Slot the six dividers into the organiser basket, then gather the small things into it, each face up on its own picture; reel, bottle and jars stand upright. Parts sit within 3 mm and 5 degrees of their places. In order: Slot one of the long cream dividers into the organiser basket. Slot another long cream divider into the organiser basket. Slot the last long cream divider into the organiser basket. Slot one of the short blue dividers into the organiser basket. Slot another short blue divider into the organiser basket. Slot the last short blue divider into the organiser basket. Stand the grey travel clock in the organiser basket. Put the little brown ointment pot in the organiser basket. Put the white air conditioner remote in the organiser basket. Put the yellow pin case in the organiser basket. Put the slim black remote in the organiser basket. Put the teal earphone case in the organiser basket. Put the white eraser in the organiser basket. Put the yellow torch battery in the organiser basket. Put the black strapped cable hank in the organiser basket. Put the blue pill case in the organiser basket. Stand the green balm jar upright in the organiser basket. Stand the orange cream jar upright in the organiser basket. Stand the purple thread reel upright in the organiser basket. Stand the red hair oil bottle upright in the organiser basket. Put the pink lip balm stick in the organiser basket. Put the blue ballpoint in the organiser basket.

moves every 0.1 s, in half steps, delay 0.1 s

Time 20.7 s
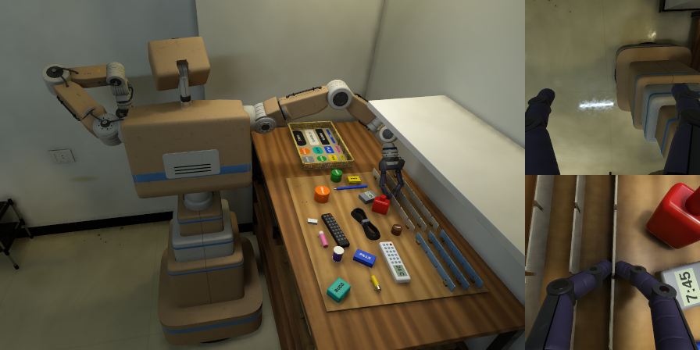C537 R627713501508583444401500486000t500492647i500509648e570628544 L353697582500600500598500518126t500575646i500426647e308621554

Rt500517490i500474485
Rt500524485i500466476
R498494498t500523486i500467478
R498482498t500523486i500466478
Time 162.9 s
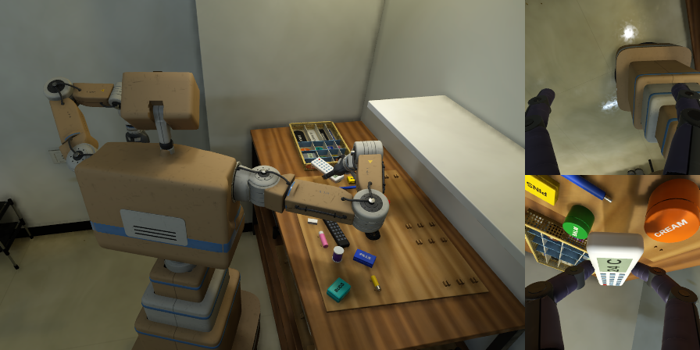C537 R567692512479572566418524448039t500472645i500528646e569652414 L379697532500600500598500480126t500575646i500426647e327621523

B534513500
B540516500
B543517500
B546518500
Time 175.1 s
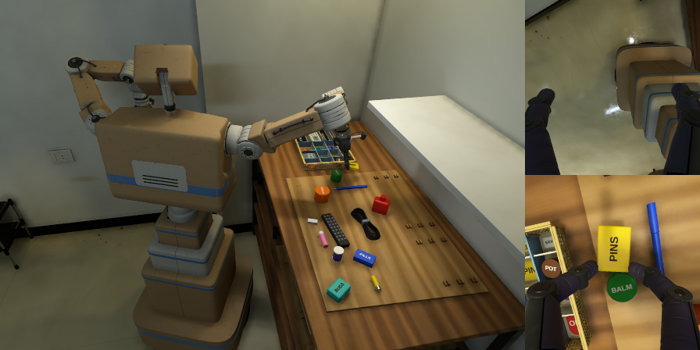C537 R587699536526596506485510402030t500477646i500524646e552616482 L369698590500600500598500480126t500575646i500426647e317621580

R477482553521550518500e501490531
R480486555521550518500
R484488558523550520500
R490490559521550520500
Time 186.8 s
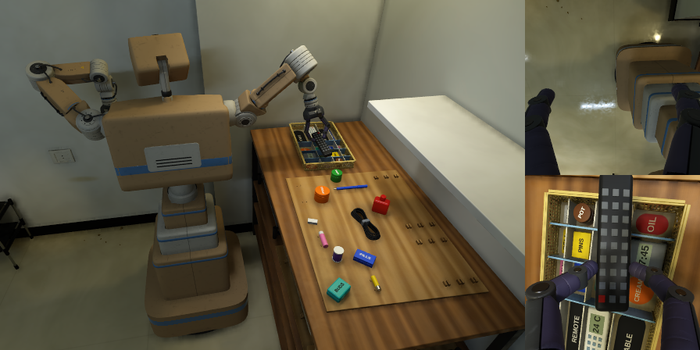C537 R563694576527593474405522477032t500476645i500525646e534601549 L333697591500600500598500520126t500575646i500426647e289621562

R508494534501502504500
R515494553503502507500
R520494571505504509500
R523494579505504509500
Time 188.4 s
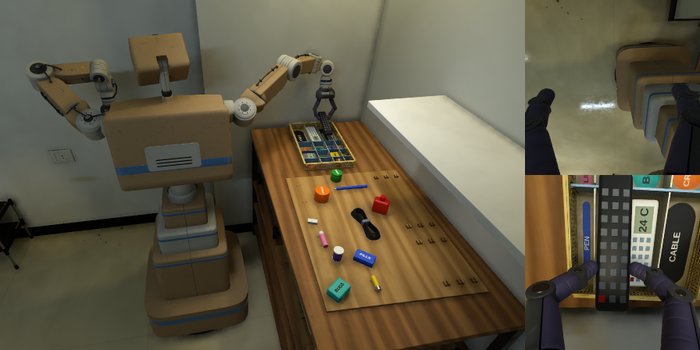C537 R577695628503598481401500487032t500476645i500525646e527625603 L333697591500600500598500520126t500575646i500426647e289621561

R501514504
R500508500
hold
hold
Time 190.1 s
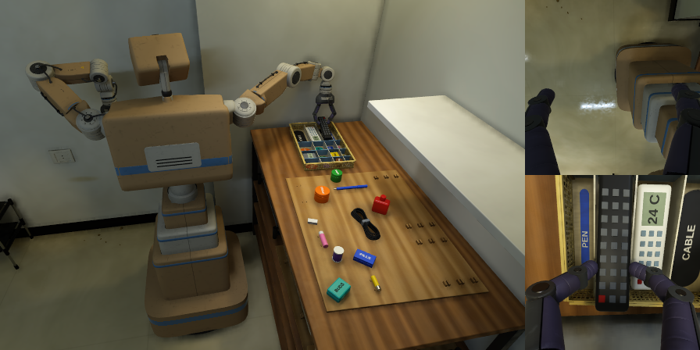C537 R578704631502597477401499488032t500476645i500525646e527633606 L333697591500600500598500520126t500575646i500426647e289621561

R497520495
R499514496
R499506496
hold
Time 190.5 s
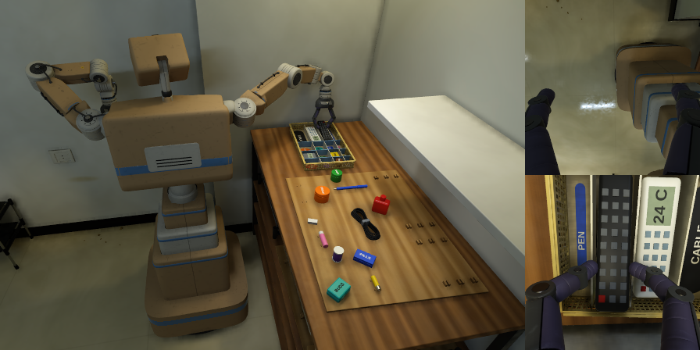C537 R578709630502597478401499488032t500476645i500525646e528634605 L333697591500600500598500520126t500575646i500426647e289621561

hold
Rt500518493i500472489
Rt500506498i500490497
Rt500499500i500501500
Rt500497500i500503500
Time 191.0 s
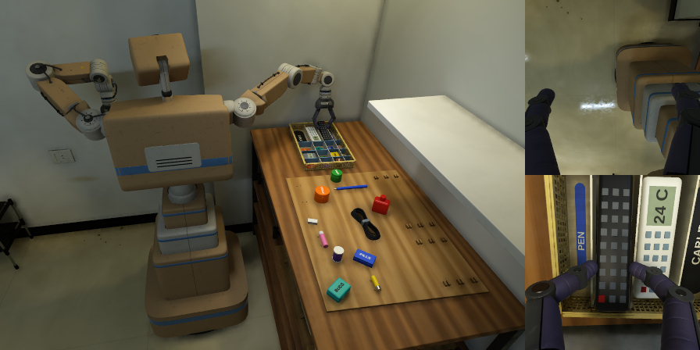C537 R578709630502598478401499488033t500475645i500525646e528634605 L333697591500600500598500520126t500575646i500426647e289621561

Rt500497500i500504500
R496498497
hold
Rt500499500
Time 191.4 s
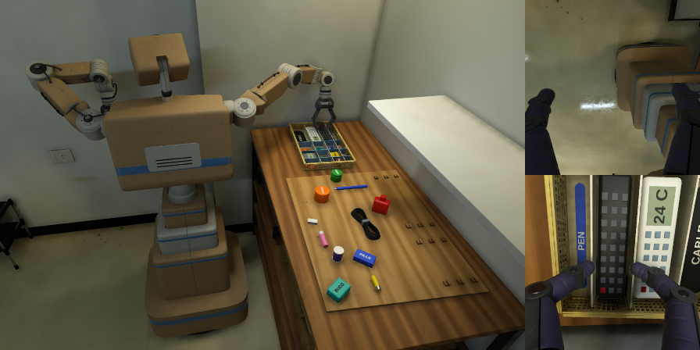C537 R578709630502598478401499488040t500472645i500528646e528634605 L333697591500600500598500520126t500575646i500426647e289621561

R499494496t500499500
R499488496t500498500
R498482498
R496486497
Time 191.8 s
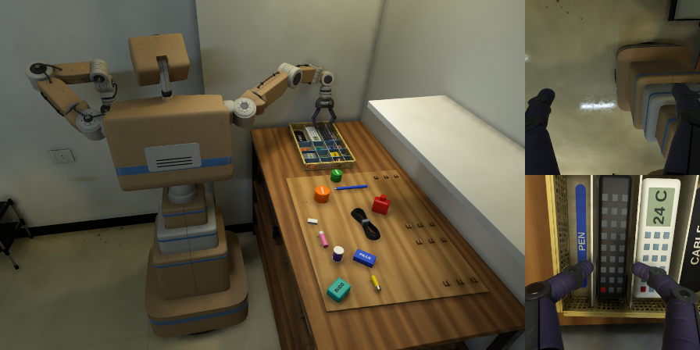C537 R578708630502597478401499488042t500470645i500529646e528633605 L333697591500600500598500520126t500575646i500426647e289621561

R496492497
hold
Rt500500501
R499494496t500493501i500507501
R495484491498502500500t500488500i500513500
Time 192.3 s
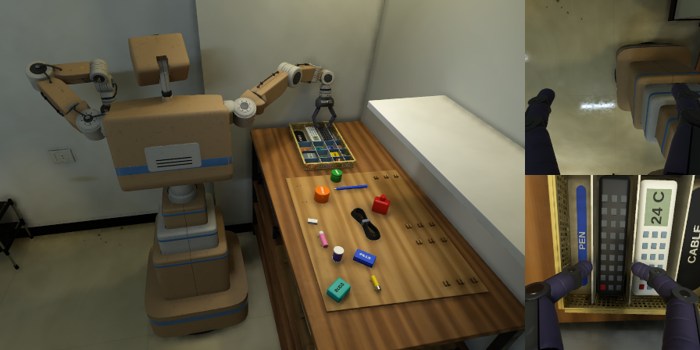C537 R578707630502597478401499488043t500469646i500529646e528633605 L333697591500600500598500520126t500575646i500426647e289621561

R491472482496504499500t500489500
R484470465492508501500
R475474445486514500500i500503500
R463484422478520498500
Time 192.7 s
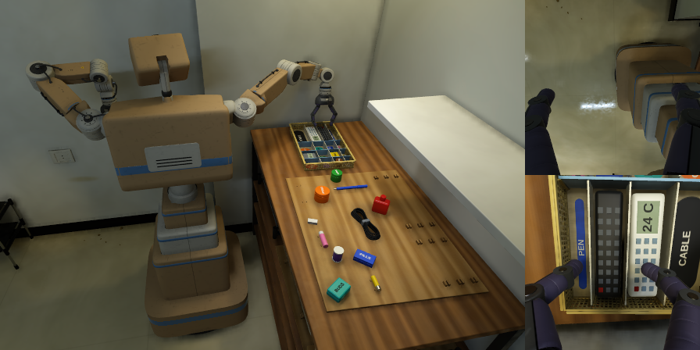C537 R577703628502597476400499490065t500459646i500540646e527629604 L333697591500600500598500520126t500575646i500426647e289621561

R456488403472522499500
R450490394471516501500
R449494396471508501500
R449494398473502501500
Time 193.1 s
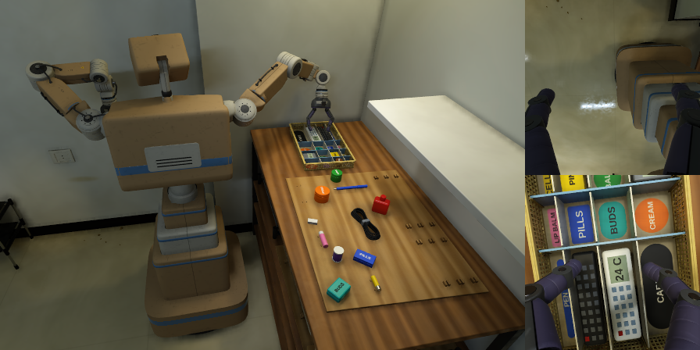C537 R569700610498592460400500504068t500457646i500542646e527619598 L333697591500600500598500520126t500575646i500426647e289621561

R450494402475500502500
R448496400473498503500e501472470
R449496398473494505500
R445496395474492508500
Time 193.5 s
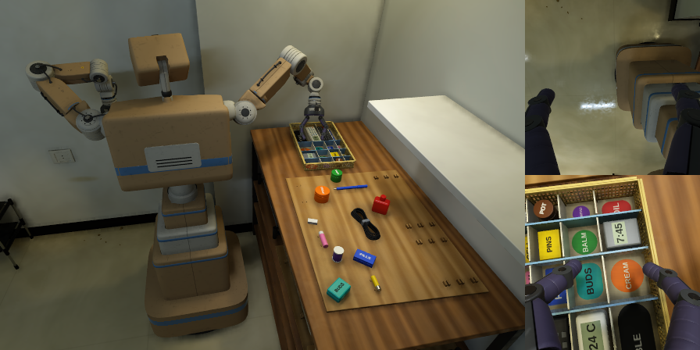C537 R558700585497581442400500505068t500457646i500542646e529611589 L333697590500600500598500520126t500575646i500426647e289621561

R446496393474490508500
R446496393474488508500e501488480
R445496395474490508500e493488495
R450496404476490508500e496496499
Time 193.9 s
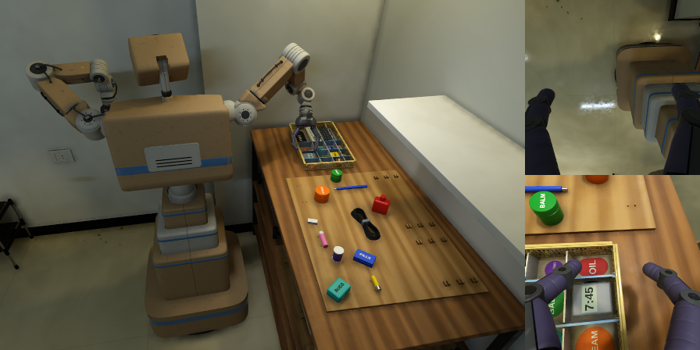C537 R547699561499569427400496497068t500457646i500542646e531607581 L333697590500600500598500520126t500575646i500426647e289621561

R456496415480492509500e505504497
R463496431484494507500
R474498451489494506500
R485498471
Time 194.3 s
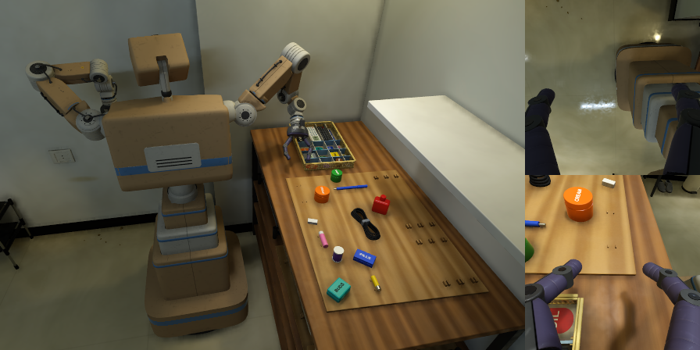C537 R537698543501557418401490492068t500457646i500542646e531607580 L333697590500600500598500520126t500575646i500426647e289621561

hold
hold
hold
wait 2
R500500498
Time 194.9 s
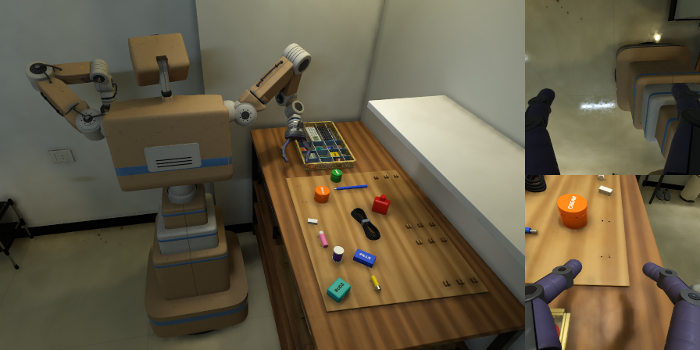C537 R536698539501555416401488491068t500457646i500542646e532607580 L333697591500600500598500520126t500575646i500426647e289621561

hold
R500498498
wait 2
B499500499
B491499489
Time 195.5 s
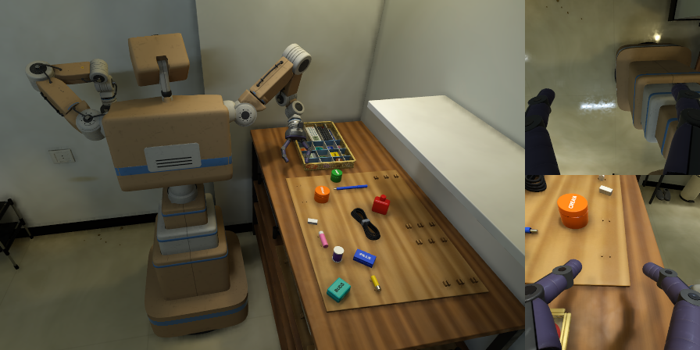C537 R536699539501555416401488491068t500457646i500542646e532608580 L333697591500600500598500520126t500575646i500426647e289621561

B477498472
R501498492500500500500 B465498456
B459498448
B460498450
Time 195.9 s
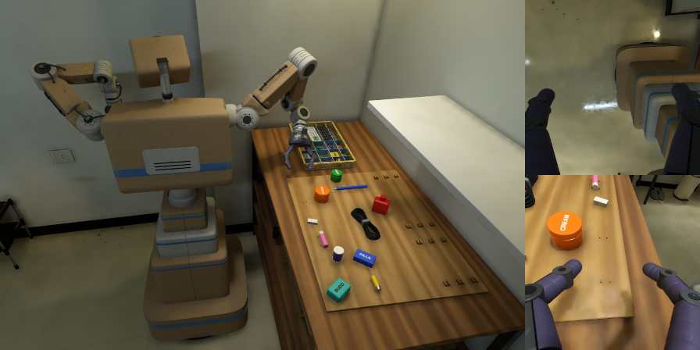C537 R539699522495554416401488498068t500457646i500542646e538608562 L340697588500600500599500512126t500575646i500426647e294621562

B469499462
B484499480
B491498487
B484495476
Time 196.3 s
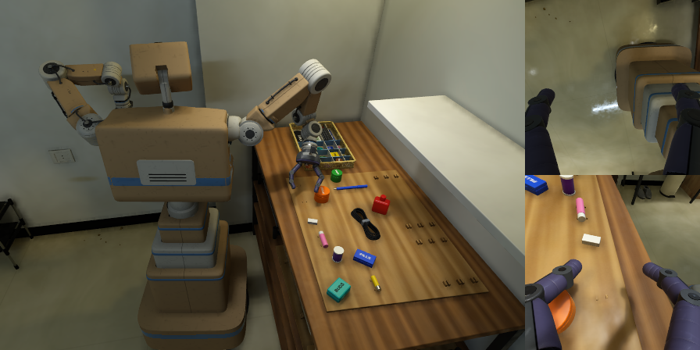C537 R540699494485555418401488510068t500457646i500542646e544608536 L350697582500600500600500501126t500575646i500426647e302621563

B472492459
B463491448
B461490446
B467491454
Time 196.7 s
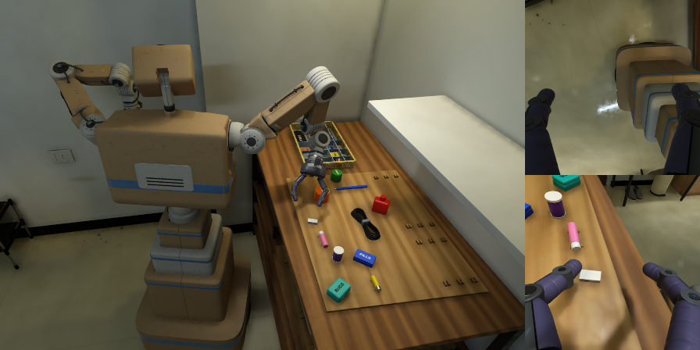C537 R541699470476554419403488521068t500457646i500542646e549608510 L362697579500600500599500490126t500575646i500426647e311621564

B478494468
R497496506
hold
hold
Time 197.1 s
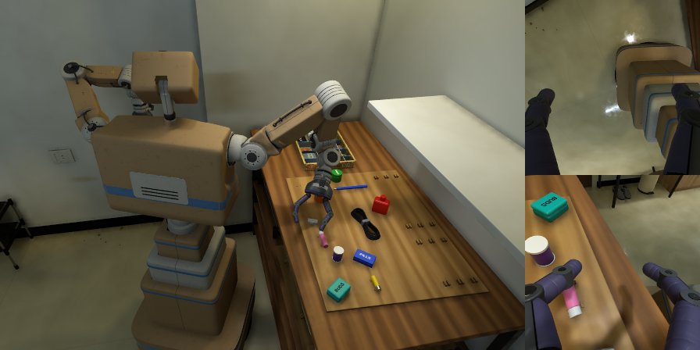C537 R539699448469555422405488530068t500457646i500542646e552608488 L372697574500600500598500480126t500575646i500426647e320621565

hold
hold
hold
hold
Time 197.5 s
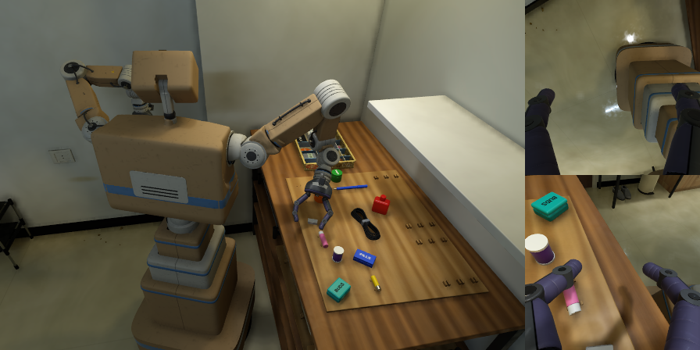C537 R539699449469554422405488530068t500457646i500542646e552608488 L372697575500600500598500480126t500575646i500426647e320621565

hold
R498492498e503498494 L498492498
R498480498e507488483 L498478498e500482500
R498464498e508476477 L498462498e502466498
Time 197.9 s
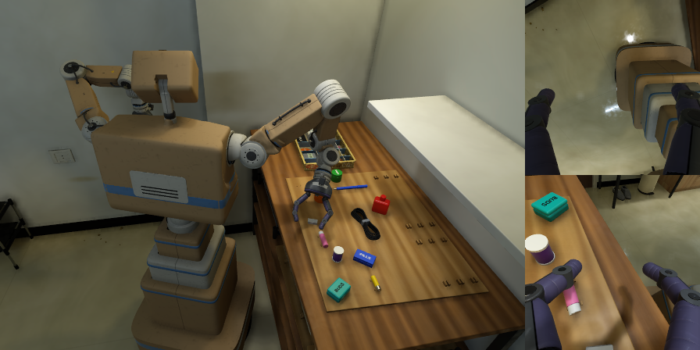C537 R539698449469554422405488530068t500457646i500542646e552608487 L372697575500600500598500480126t500575646i500426647e320620565

R498450498e504466476 L498450498e503456496
R498448498e501462480 L498448498e503456496
R498456500e504468487 L498456500e502460498
R498458500e506470489 L498460500e502462498
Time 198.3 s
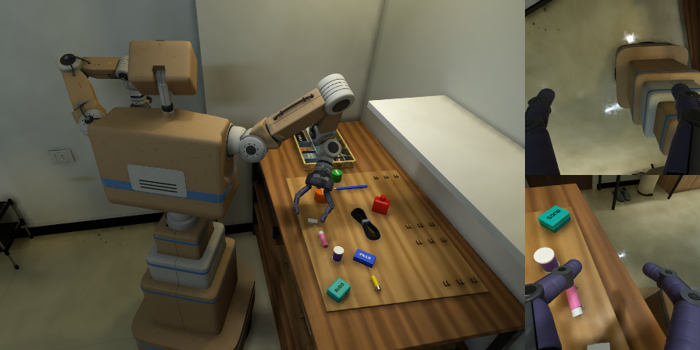C537 R539689449469555422405488530068t500457646i500542646e552601482 L372687575500600500598500480126t500575646i500426647e320611564

R498462498e508476487 L498464498e502464500
R498474498e516486489 L498476498e502470502
Re513500494
hold
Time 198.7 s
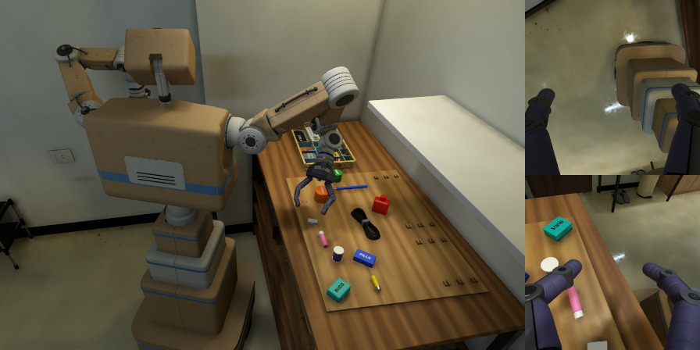C537 R539682449469555422405488530068t500457646i500542646e555595479 L372680575500600500598500480126t500575646i500426647e320603564

hold
hold
hold
R499496496
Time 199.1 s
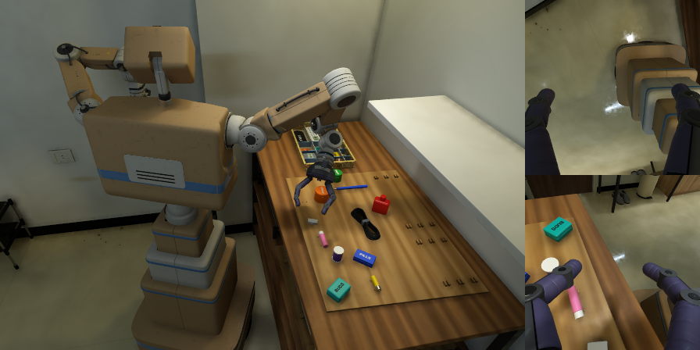C537 R539681449469554422405488530068t500457646i500542646e555596479 L372680575500600500598500480126t500575646i500426647e320603564

R499496492500502498500e495490507
R499496482502504498500e488480510
R501496470503508496500e483474507
R504494454503512492500e479472494
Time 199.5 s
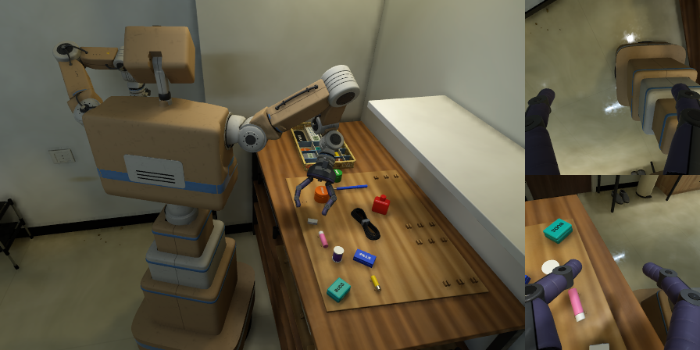C537 R539681447468555423406489531068t500457646i500542646e554593480 L372680575500600500598500480126t500575646i500426647e320603564

R507492438504514490500e478474476
R508492428506518491500e480478464
R511494423506520491500
R518498418504520489500
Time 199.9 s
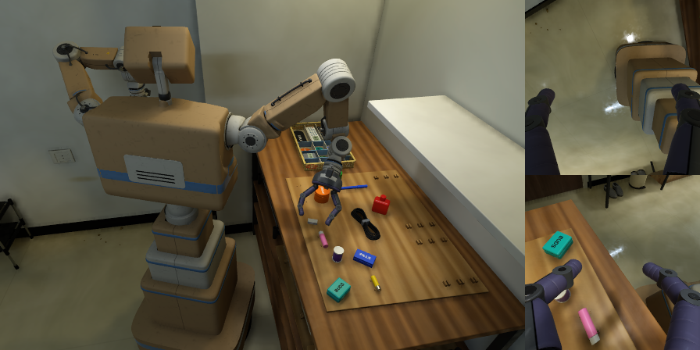C537 R541681435462559429409492542068t500457646i500542646e549588475 L372680575500600500598500480126t500575646i500426647e320603564

R527504417504520490500
R537508417504522490500
R544512422504522490500
R544518435501518492500
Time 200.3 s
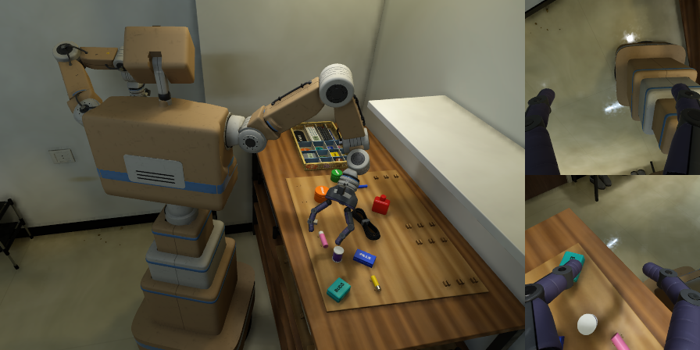C537 R547682418455564438417497556068t500457646i500542646e549589467 L372680575500600500598500480126t500575646i500426647e320603564

R540524448501514494500
R534532459501512494500
R529538464501510494500
R521546473501508496500
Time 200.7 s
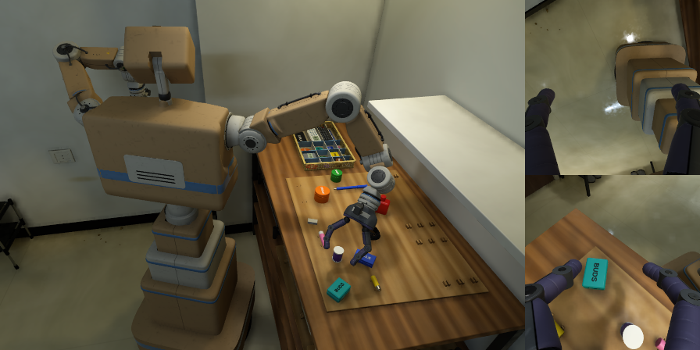C537 R557688406450567445425499566068t500457646i500542646e555600463 L372680575500600500598500480126t500575646i500426647e320603564

R516554480500506498500
R511558486500504498500
R506558491
R501544496
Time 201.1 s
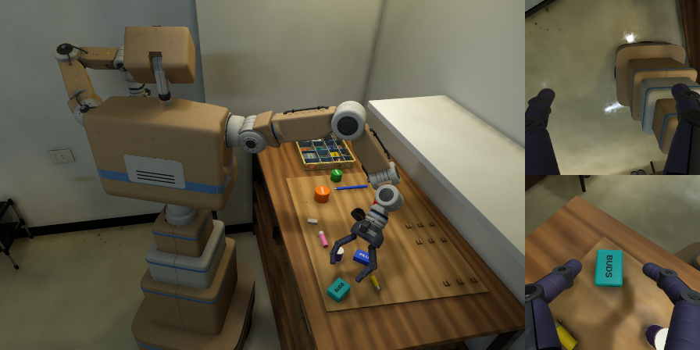C537 R561700401448568448429500570068t500457646i500542646e560613461 L372680575500600500598500480126t500575646i500426647e320603564

R498528500
R498514500
hold
hold
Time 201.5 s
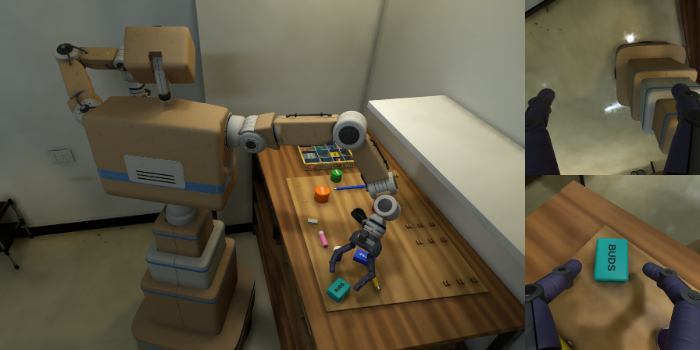C537 R561707401449569448429500570068t500457646i500542646e562619461 L372680575500600500598500480126t500575646i500426647e320603564

hold
R498514498t500505500i500495500
R499528496
R498528498t500505500i500495500
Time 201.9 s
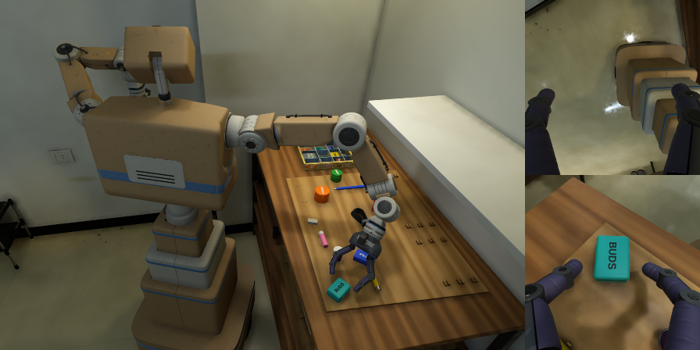C537 R561710401449569448429500570064t500460646i500540646e562620461 L372680575500600500598500480126t500575646i500426647e320603564

R498520500500500498500t500505500i500495500
Rt500505500i500495500
R496500497t500505500i500495500
Rt500505500i500495500
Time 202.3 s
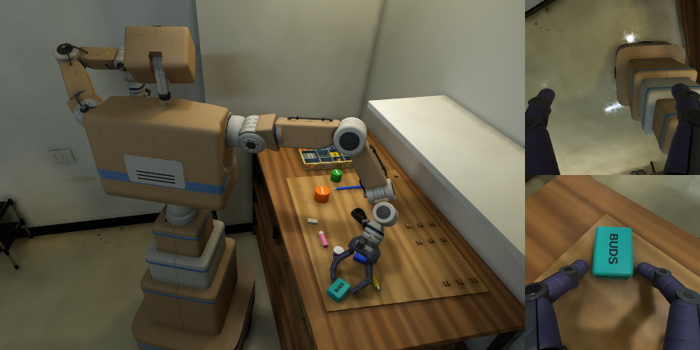C537 R561713401449569448429500570052t500466646i500534647e563623461 L372680575500600500598500480126t500575646i500426647e320603564

Rt500505500i500495500
Rt500505500i500495500
Rt500506500i500495500
Rt500504499i500495499
Rt500510497i500484496
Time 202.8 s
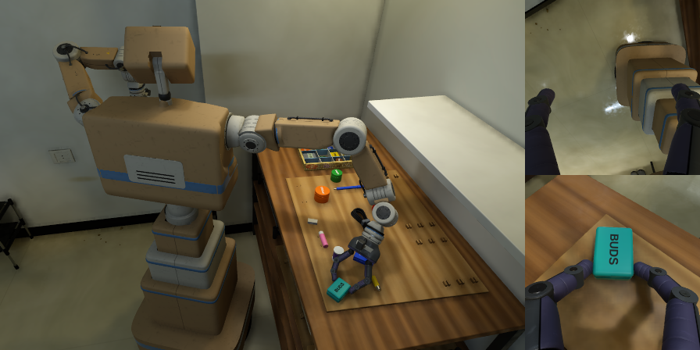C537 R561714401449569448429500570042t500472647i500530647e563623461 L372680575500600500598500480126t500575646i500426647e320603564

R498494500t500517494i500473491
R498478500t500520493i500470489
R497462504502498500500t500521493i500470489
R494452513508492503500t500520493i500470489
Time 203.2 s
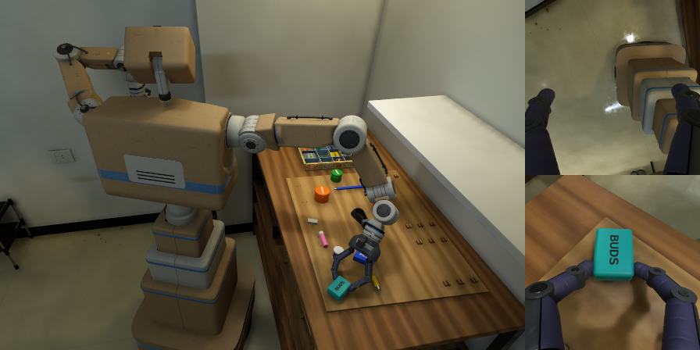C537 R561711401449569448429500570039t500473646i500529646e562622461 L372680575500600500598500480126t500575646i500426647e320603564

R487450526513484508500
R484454546520474512500
R479456561527466517500
R475464571533462520500
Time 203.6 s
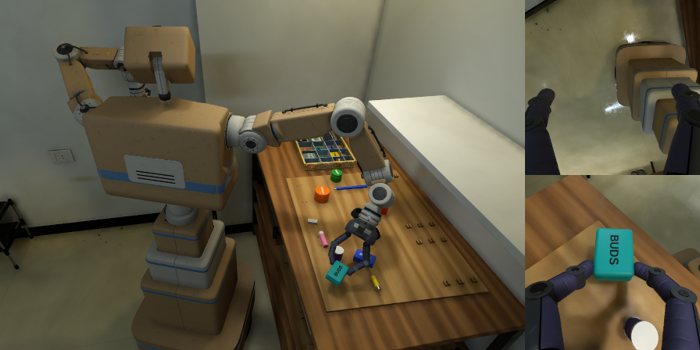C537 R559701409453572449419487557039t500473646i500529646e559609461 L372680575500600500598500480126t500575646i500426647e320603564

R474472579535460520500
R473478585535460518500
R470482588537460519500e471456503
R470484592539460521500
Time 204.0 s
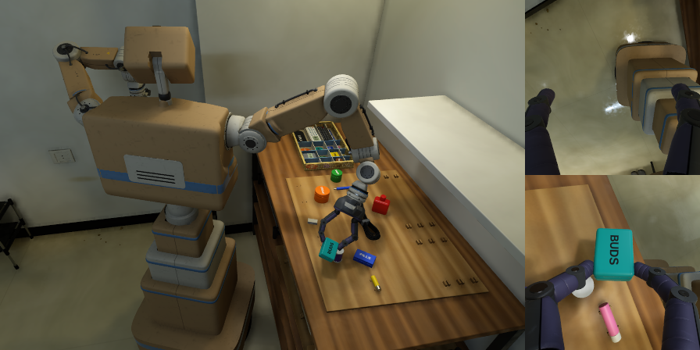C537 R553696427457578454410464523039t500473646i500529646e553595464 L372680575500600500598500480126t500575646i500426647e320603564

R469486598539462521500
R467486606539462519500
R465484608540460517500
R464484612540458515500
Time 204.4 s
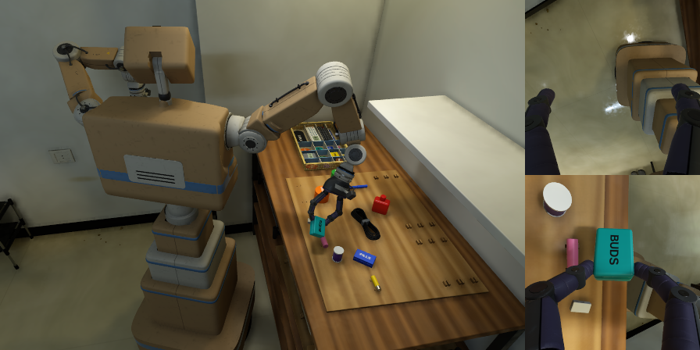C537 R546693450458583463415450483039t500473646i500529646e547587465 L372680575500600500598500480126t500575646i500426647e320603564

R466486614540460513500
R471486611539458511500e498506475
R478486604537458509500e513526462
R487490599537456507500e518528479
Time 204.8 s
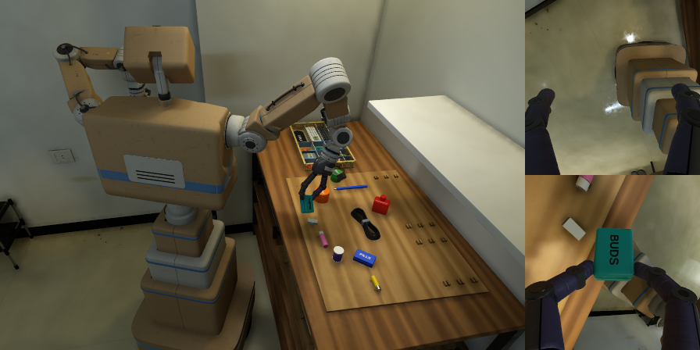C537 R539690474461588474433453443039t500473646i500529646e543584463 L372680575500600500598500480126t500575646i500426647e320603564

R492492594535456506500
R496492591536454504500
R501492586534452502500
R507494578532452502500
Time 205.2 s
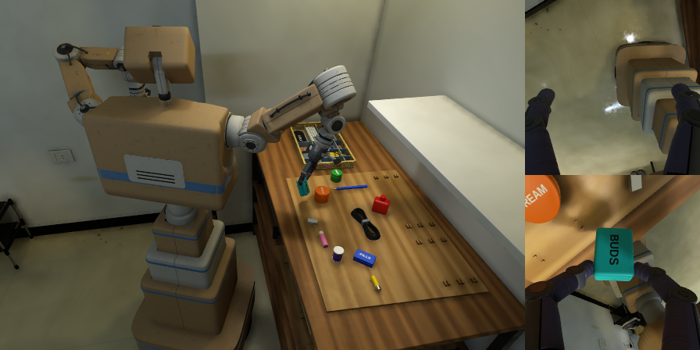C537 R538689495465592484460470413039t500473646i500529646e547588462 L372680575500600500598500480126t500575646i500426647e320603564

R509496575531452499500
R514496571531454497500
R520496571529452497500
R522498571529450495500
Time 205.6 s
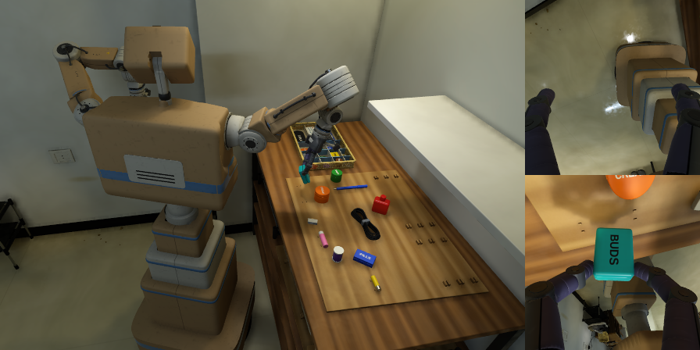C537 R541688512469595493495491400039t500473646i500529646e550590468 L372680575500600500598500480126t500575646i500426647e320603564

R524500569527452495500
R525498567526454492500
R527498568526454490500
R527498568526454490500
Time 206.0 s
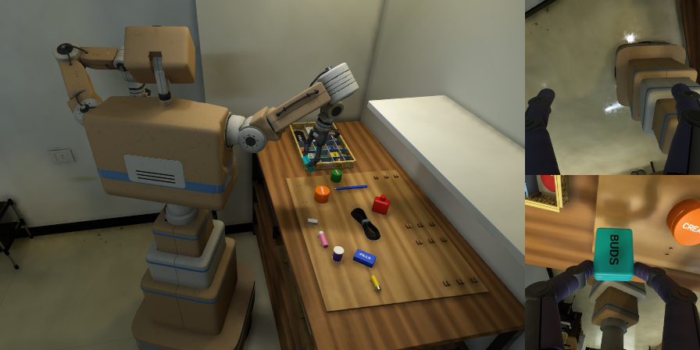C537 R547689528475597502532510406039t500473646i500529646e552591477 L372680575500600500598500480126t500575646i500426647e320603564

R527498568526456488500
R527498568525456486500
R527498568523456486500
R527498568523458486500
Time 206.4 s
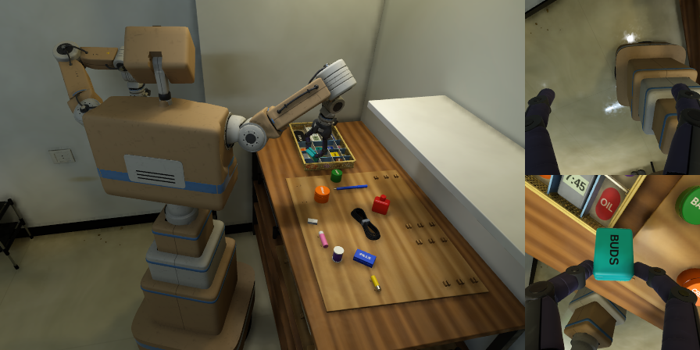C537 R553689544480597511563522426039t500473646i500529646e552592486 L372680575500600500598500480126t500575646i500426647e320603564

R527498566523460486500
R527498566521458483500
R524498561519460483500
R522498559517464483500
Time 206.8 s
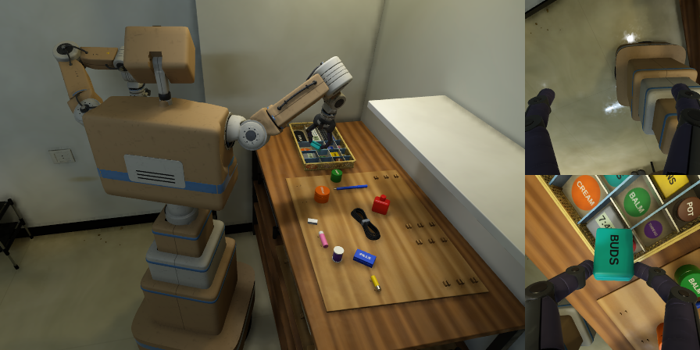C537 R558690558485597520583523450039t500473646i500529646e551593495 L372680575500600500598500480126t500575646i500426647e320603564

R523500557517464483500
R521502554515464482500
R519504552515466482500
R518506548513468482500
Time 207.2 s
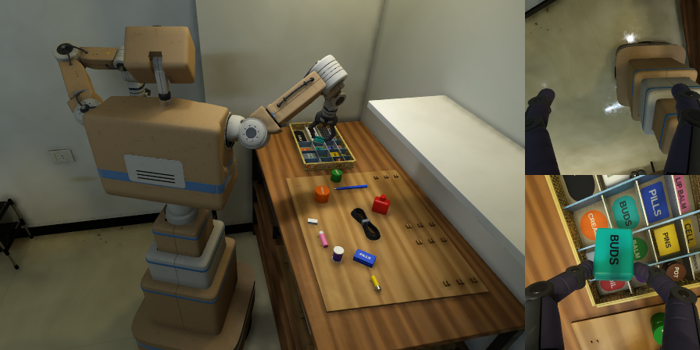C537 R564691573491595529597515481039t500473646i500529646e550595504 L372680575500600500598500480126t500575646i500426647e320603564

R518510546513468484500
R515512539511472486500
R511514530508478487500
R508518522508484489500
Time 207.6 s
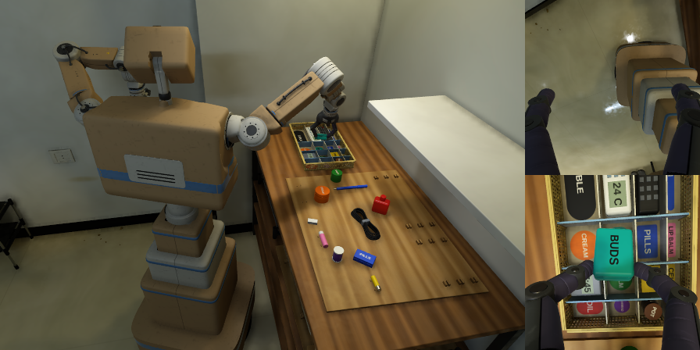C537 R568694583494594535600505505039t500473646i500529646e549599511 L372680575500600500598500480126t500575646i500426647e320603564

R505522515505488493500
R503520507
R500516502502498498500
R498508498
